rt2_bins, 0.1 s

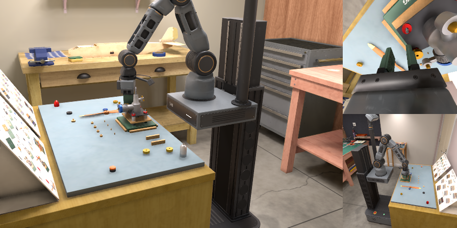R 396 -36 97, 0 0 -100, 43 90 0, 30. Base. Camera 851 1286 550, -42 -84 -34, -90 44 2

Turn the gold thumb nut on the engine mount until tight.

0 127 126 128 128 128 128 173 128 128 128
